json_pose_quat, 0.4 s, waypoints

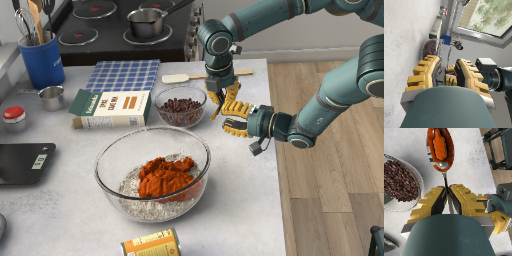R 692 -115 113, -6 -16 -98, -93 36 0, 4. L 682 -48 98, 93 -36 0, 2 6 100, 28. Camera 635 1008 813, 11 -81 -57, -99 -7 -8
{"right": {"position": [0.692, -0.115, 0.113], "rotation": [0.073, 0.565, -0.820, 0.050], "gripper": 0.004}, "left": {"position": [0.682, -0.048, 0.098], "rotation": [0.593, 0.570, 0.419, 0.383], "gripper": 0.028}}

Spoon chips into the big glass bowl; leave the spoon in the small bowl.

{"right": {"rotation": [0.074, 0.565, -0.821, 0.050], "gripper": 0.000}, "left": {"position": [0.711, -0.059, 0.099], "rotation": [0.589, 0.571, 0.419, 0.389], "gripper": 0.027}}
